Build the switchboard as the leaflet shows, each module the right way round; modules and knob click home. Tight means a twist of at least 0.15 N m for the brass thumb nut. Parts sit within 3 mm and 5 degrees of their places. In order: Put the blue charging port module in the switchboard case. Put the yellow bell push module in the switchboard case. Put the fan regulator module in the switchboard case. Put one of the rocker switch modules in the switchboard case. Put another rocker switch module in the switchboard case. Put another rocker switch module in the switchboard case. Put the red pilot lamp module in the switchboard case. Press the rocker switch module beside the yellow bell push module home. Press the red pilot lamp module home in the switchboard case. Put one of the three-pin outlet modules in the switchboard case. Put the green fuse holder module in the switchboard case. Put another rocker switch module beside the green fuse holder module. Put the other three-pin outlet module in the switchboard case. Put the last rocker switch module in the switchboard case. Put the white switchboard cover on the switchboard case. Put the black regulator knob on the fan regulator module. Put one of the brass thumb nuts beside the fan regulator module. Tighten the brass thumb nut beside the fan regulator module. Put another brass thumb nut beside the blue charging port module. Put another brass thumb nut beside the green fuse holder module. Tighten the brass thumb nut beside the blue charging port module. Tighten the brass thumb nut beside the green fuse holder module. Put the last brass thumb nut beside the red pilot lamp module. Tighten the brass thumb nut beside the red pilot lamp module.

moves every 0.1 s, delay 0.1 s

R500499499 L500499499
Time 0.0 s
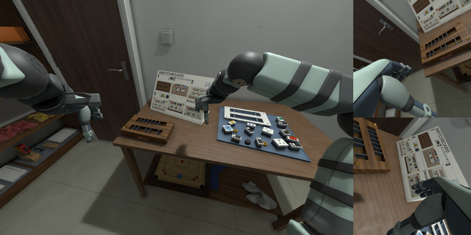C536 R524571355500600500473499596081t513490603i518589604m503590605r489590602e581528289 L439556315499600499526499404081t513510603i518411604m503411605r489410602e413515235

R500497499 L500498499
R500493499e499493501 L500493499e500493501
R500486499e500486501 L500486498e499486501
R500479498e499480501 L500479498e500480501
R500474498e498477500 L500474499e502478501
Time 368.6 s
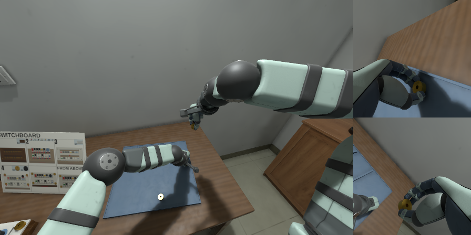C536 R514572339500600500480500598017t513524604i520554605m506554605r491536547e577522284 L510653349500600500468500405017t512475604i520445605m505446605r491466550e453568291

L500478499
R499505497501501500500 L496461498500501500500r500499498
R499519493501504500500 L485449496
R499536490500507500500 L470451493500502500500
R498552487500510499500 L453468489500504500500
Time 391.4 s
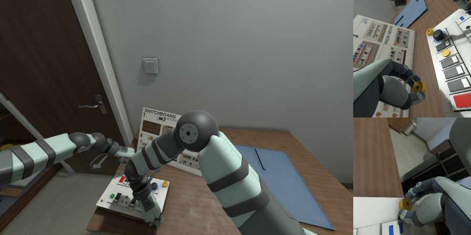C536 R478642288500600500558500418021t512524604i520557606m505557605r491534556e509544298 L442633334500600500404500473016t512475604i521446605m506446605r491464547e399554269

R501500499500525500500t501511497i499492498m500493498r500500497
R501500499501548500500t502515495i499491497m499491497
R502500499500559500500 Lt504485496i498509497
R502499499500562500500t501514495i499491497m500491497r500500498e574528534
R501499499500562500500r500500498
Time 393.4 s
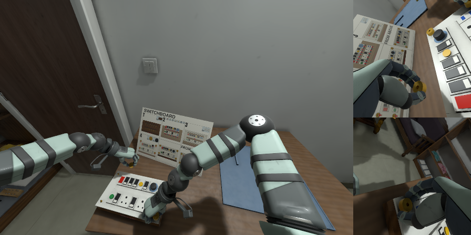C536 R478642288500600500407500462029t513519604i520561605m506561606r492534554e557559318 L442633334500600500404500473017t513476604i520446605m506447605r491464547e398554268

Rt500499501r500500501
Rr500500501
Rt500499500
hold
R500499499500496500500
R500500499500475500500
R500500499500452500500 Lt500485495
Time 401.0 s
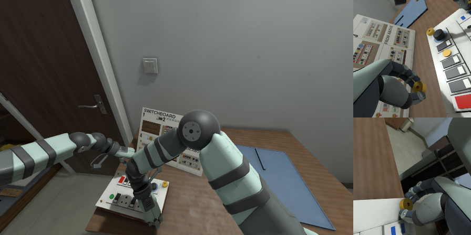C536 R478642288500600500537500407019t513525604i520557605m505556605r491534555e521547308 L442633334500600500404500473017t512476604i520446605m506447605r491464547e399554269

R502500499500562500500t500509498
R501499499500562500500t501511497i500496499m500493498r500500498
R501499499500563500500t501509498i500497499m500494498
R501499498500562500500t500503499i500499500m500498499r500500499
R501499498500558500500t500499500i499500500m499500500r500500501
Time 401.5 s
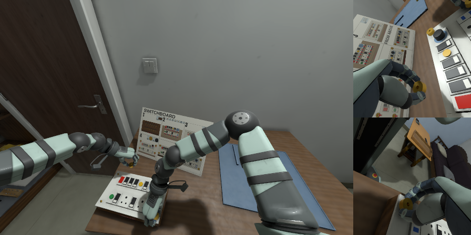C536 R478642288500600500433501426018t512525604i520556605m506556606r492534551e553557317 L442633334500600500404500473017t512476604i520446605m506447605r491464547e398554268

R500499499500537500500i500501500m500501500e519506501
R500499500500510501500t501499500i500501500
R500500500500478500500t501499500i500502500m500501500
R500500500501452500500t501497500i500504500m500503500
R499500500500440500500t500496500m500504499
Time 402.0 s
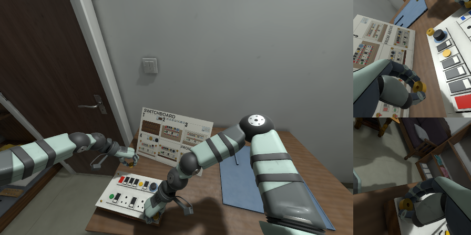C536 R478642288500600500419500442022t513523604i520558605m505558606r491534552e553557318 L442633334500600500404500473017t512476604i520446605m506447605r491464547e398554268

R499500499500438500500i500502500
R500499499500438500500t500497500r500500502
R501499499500438501500t500502500i500499500m500498500r500500503
R500499499499438500500t500505500i500496500m500495500
R500499498499442500500t500505500
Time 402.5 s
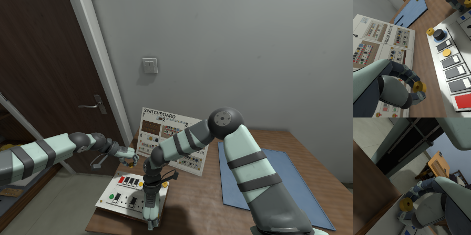C536 R478642288499600501517501401027t513520604i520560605m506560605r491534555e520546306 L442633334500600500404500473017t512476604i520446605m506447605r491464547e398554268

R501499498500463500500t500504500i500496500m500495500e458490468
R502500499500486500500t500504500i500501500m500501500
Rt500501500i500499500m500499500
R502500501500504500500t500506498i500498499m500498499r500500499
R501500499500525500500t501510497i499495499m500494498r500500497
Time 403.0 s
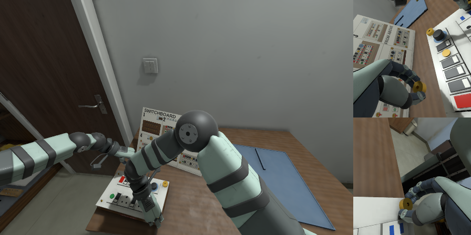C536 R478642288500600500557500418021t512524605i520557605m505558605r491534555e510544298 L442633334500600500404500473017t512476604i520446605m506447605r491464547e398554268

R501500498501548500500t501508497m500495498
R502499499500559501500t501508497i499496499m499494498
R502499499500562501500t500510497i499496499r500500498
R501499498500562500500r500500498e571525523
R500499498500562499500t500511497i499495499m500493498r500500498
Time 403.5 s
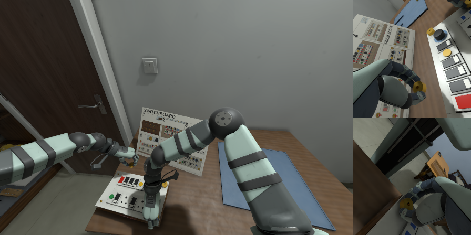C536 R478642287499600501472500404018t513526604i520556605m505557605r491534552e542554316 L442633334500600500404500473017t512476604i520446605m506447605r491464547e398554268

R500499498500563499500r500500498
R499498499500558500500t501509497i500496499m500495498
R499498500500537501500t500503499i500499499m500499499r500500501
R499498500500515501500t501500500i500501500m500501500
Rt501500500
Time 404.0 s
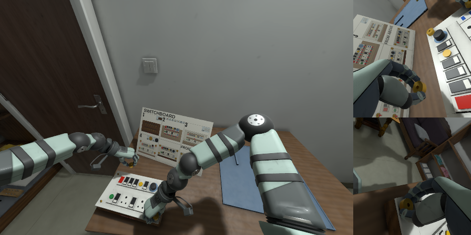C536 R478642287500600500408500461019t512525604i520555604m505557605r492534550e557558318 L442633334500600500404500473017t512476604i520446605m506447605r491464547e398554268

R500499500t501500500i500502500m500501500
Rt500500499i500502500m500502500
Rt500498500i500504500m500504500
Rm500503500
Rt499498500i500501500
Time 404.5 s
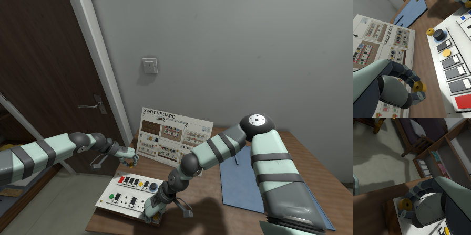C536 R478642288500600500407500462025t513522604i520560605m505560605r491534551e557558317 L442633334500600500404500473017t512476604i520446605m506447605r491464547e398554268

Rt500497500r500500501
Rt500497500i500500501r500500503
hold
Rt500498500i500501500r500500503
Ri500501500
hold
R500500499500496500500m500501500e499504501
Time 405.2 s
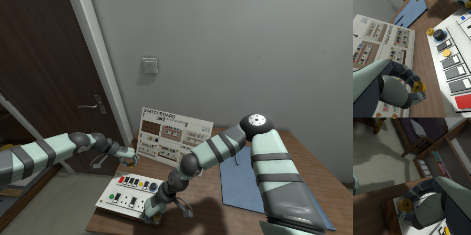C536 R478642288500600500408500462030t513518604i520561605m505560605r491534555e557558317 L442633334500600500404500473017t512476604i520446605m506447605r491464547e398554268

R500500499500475499500e491502502
R500500499501452499500
R500500500500440500500
R499500500500438501500
R500499499500439500500
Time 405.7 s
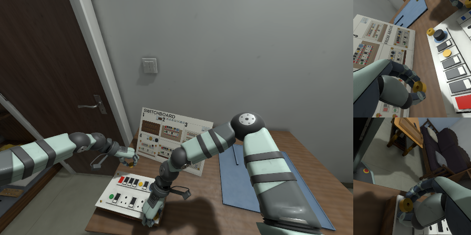C536 R478643288500600501452501412030t513518604i520561605m505561605r491534555e541554316 L442633334500600500404500473017t512476604i520446605m506447605r491464547e398554268

R501499498500439500500t500501501i500498500m500499501
R501499498499438500500t500504501i500495500m500496501
R501499499499442500500i500495500m500495500
R501499499500463500500t500505500i500495500m500494500
R501500499500486500500t500506500i500494500m500494500e484499488
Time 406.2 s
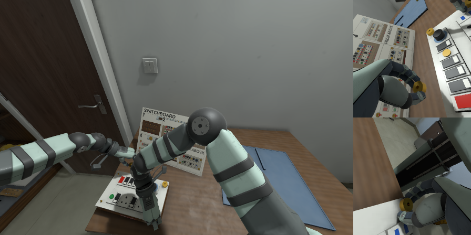C536 R478642287500600500553500415024t513521605i520557606m505558606r491534555e510543298 L442633334500600500404500473017t512476604i520446605m506447605r491464547e399554268

R502500500i500499500m500494500
R502500500500504500500t500501499i500498499m500499499
R501500500501525500500t501507498i499495499m500496498
R501500499501548500500t502513496i499492498m500493497r500500497
R502500500500560501500t502517494i499490497m500491496
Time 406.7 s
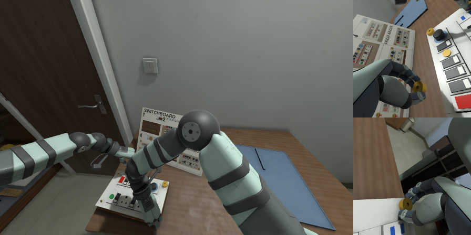C535 R478642288500600501537501407019t512524604i520556606m505555606r491534555e521547307 L442633334500600500404500473017t512476604i520446605m506447605r491464547e399554269

R502500499500562500500e574528535
R502499499500563500500t502517495i498490497m499490496r500500498
R501499498500563500500t502512496i498493498m499492497
R501499498500562500500t501504499i499498499m500497499r500500499
R501499499500557500500t501500500i500501500m501501500r500500501e534510501
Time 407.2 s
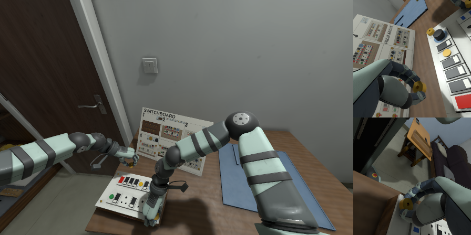C536 R478642287501600501433501426017t512524604i520554605m505555605r491534551e553558318 L442633334500600500404500473017t512476604i520446605m506447605r491464547e398554268

R500498499500537500500
R500499499500511500500t501500500i500501500m500501500
R500500499500478500500t500499500i500501500m500501500
R500500499500452500500t500497500i500504500m500503500
R500500500500440501500t500494500i500506500m500505500r500500501e458492498
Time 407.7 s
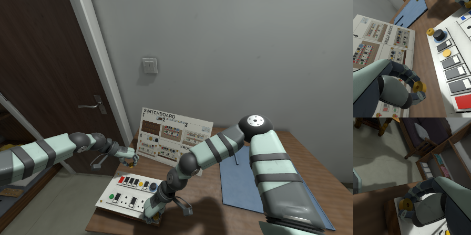C536 R478642288501600500419501442022t512522604i520556605m506557606r491534552e552558318 L442633334500600500404500473017t512476604i520446605m506447605r491464547e398554268

R499500500500438501500t500495500i500504500r500500502
R500500499500438500500
R501499498500438500500t501503500i500497500m499498500r500500502
R501499498500438500500t501506500i500495500m499495500
R500499499500443500500i500495500
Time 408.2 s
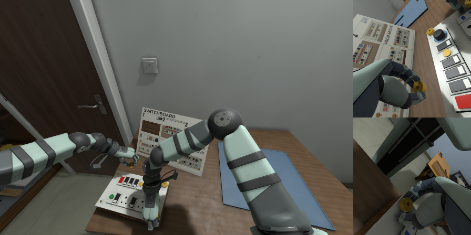C536 R478642287500600501517501402028t512519604i520560605m505560605r491534555e520547307 L442633334500600500404500473017t512476604i520446605m506447605r491464547e398554268

R501499499500464500500t500505500i500494500m500495500
R502500499500485500500t500504500i500494500
R503500500t500501500i499499500m501500500
R502500501500504500500t500505499i499497499m500498499e504505507
R501500500500525500500t502512497i499494498m500495498r500500498e529514528
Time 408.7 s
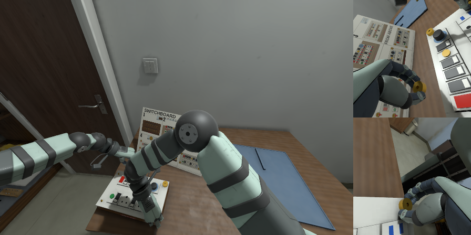C536 R478642287500600500558501418020t512523605i520556606m505556606r491534555e510544299 L442633334500600500404500473017t512476604i520446605m506447605r491464547e398554269

R501500499500548500500t502517494i499491497m499491496
R502500499500560500500r500500498
R502499499500561500500t502516495i498490497m500491497r500500498
R501499498500563500500r500500498
R500499498500562500500m500490497r500500498e562521512
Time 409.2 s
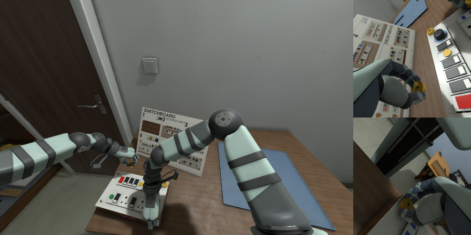C536 R478642287500600501472501404017t513525604i520555605m505555605r491534553e542555316 L442633334500600500404500473017t512476604i520446605m506447605r491464547e398554268

R500499498500562500500r500500498
R500499499500558500500t502513496i499494498m500493497
R500499499500537500500t501505499i500498500m500498499r500500501
R500499500500514500500t500500499i500501500m500501500
R500499500t500499500i500501500m500501500
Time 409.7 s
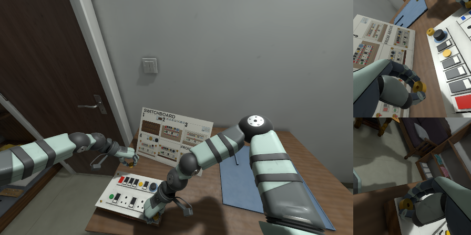C536 R478642287500600500408500462018t512524604i520554605m505555605r492534551e557559318 L442633334500600500404500473017t512476604i520446605m506447605r491464547e398554268

Ri500501500m500501500
Rt501500500i500501500m500501500
Rt501498500i500503500m500503500
Rt501495500i500506500m500505500r500500501
Rt500495500m500504500r500500502
Rt500497500i500503500r500500503
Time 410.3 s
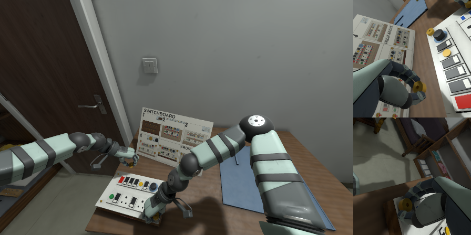C536 R478642288500600500407500462029t513519604i520560606m505561606r491534553e557559318 L442633334500600500404500473017t512476604i520446605m506447605r491464547e398554268

hold
hold
hold
hold
R500500499500475500500e492502502 Lt501484495i498508498
R500500499500450500500
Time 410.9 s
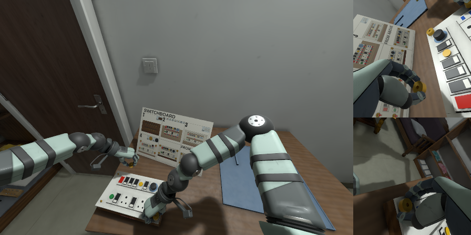C536 R478642288501600500413501451031t513518604i520561606m505561606r491534555e556560318 L442633334500600500404500473017t512476604i520446605m506447605r491464547e398554268

R500500500500438501500
R500500500500439501500
R500499499500438500500
R500499498500439500500t500502500i500497500m500498500e428479475
R500499498500438500500t500505500i500494500m500495500
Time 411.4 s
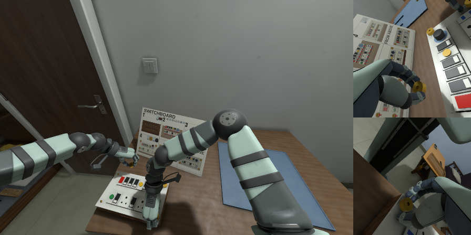C536 R478643287500600501506501400030t513518604i520561606m505561605r491534555e528551312 L442633334500600500404500473017t512476604i520446606m506447605r491464547e398554268

R501499499499442500500t500505500
R501499499499462500500t500505500i500494500m500495500
R501500499500486500500t500504500i499499500m500499500
Rt500504500
R502500501500504500500t500499500i499497499m500499500
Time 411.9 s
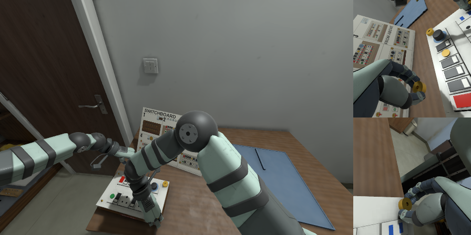C536 R478643288500600500558500419020t512524604i520557606m505556606r491534555e509544299 L442633334500600500404500473017t512476604i520446606m506447605r491464547e398554269

R501500499501525500500t501505498i499493498m500495498
R501500499501548500500t502511496i499490497m500491497r500500498e557522544
R502500499500560501500t502516495i499489497m500490496
R503499500500562500500m499493497r500500498
R502499499500563500500r500500498
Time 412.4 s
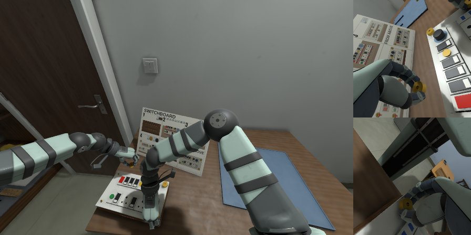C536 R478643287500600501482501402017t511525604i521555605m505554605r491534553e536554315 L442633334500600500404500473017t512476604i520446606m506447605r491464547e398554268

R501499498500562500500t503511497i499493498m500494498e562522511
R501499498500562500500t501504499i499498499m501498499r500501500
R501499498500558500500t501500500i500501500m501500500r500500501
R501498498500537500500t500499500m500501500
R500498498500510500500i500501500
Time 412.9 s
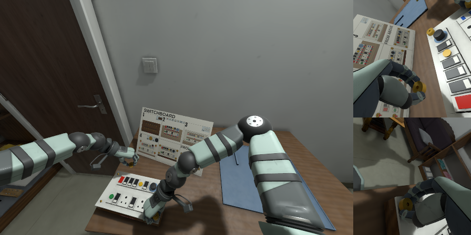C536 R478642288500600500408501461020t511523604i521556605m506556605r491534553e557560318 L442632334500600500404500473017t512476604i520446606m506447605r491464547e398554268

R499500499500477500500t501499500i500501500m500501500e493502502
R500500500500452500500t501497500i500503500m500502500
R500500500500440501500t501496500i500504500m500504500
R500500499500438501500t500497500
R500500498500439500500t500499500
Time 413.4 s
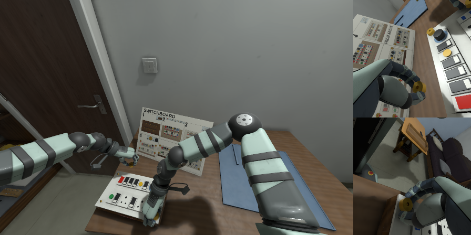C536 R478642287500600501462501408027t512519604i521559605m506559605r492534553e543556317 L442633334500600500404500473017t512476604i520446606m506447605r491464547e398554268

R500499499500438500500t501502500i499498500m500498500r500500503
R500499499500437500500t501505500i499495500m500495500
R501499499500442500500i499500500
R502499499500463499500m500495500
Rt500503500i500502500m500501500
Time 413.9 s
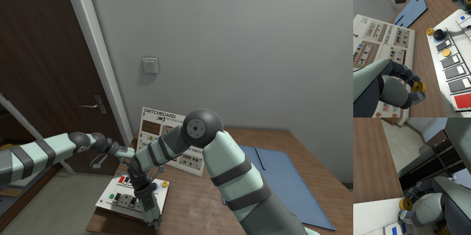C535 R478642288500600501556500417021t513524604i520559605m505556605r491534556e510544299 L442632334500600500404500473017t512476604i520446606m506447605r491464547e399554269

R503500500499498500500t500503500
R502500501500504501500t500502499i500497499m500498499r500500499
R501500499500525501500t502506498i500495499m500494498r500500498e529513527
R501500498501548500500t502505499
R503500499500559500500t502506499r500500498
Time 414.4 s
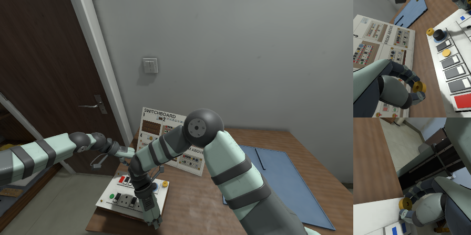C536 R478642288500600501527501404019t512524604i520557605m506555605r491534554e521548308 L442633334500600500404500473017t512476604i520446606m506447605r491464547e399554269

R503499499500562500500t501508498i499497499m499495498r500500498e575529534
R502499499500562500500t502510497i499496499m499494498r500500498
R501499498500563500500t503512497m499493498r500500498
R501499498500562500500t503512496i499494499m500492497r500500498
R501499498500558500500t502510497i500496499m500494498e536511501
